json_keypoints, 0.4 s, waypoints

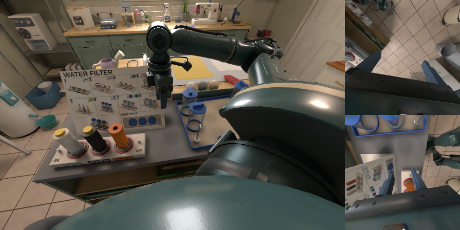R 380 -290 1097, 1 3 -100, -91 41 0, 46. L 330 419 1206, 0 0 -100, 0 100 0, 110. Base. Head -45 46. Camera 87 -57 1403, 49 -49 -72, -71 -71 0
{"right": {"points": [377.9, -293.8, 1217.0, 409.5, -303.5, 1097.0, 349.7, -276.5, 1097.0]}, "left": {"points": [330.0, 419.1, 1326.4, 330.0, 483.9, 1206.3, 330.2, 353.9, 1206.5]}, "base": [0.0, 0.0, 0.000], "head": [-0.784, 0.798]}

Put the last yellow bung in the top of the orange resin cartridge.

{"right": {"points": [317.0, -415.9, 1190.8, 350.3, -423.6, 1071.1, 285.3, -414.6, 1070.5]}, "left": {"points": [330.0, 418.9, 1326.2, 330.0, 483.9, 1206.2, 330.2, 353.9, 1206.3]}, "head": [-0.782, 0.798]}
